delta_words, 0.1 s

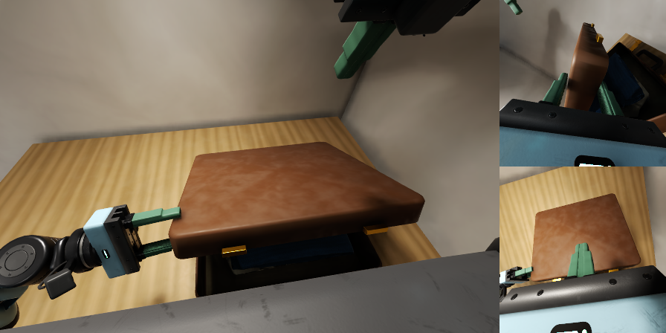R 119 100 246, -6 91 42, 99 0 16, 0. L -132 338 139, 96 7 28, 7 89 -45, 52. Base. Head -8 50. Camera 1358, 0 77 64, 100 0 0

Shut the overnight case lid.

R right 0 L right 1 down 17 near 10 tipaway 3 tipleft 1 close 1 B500500500 E500500
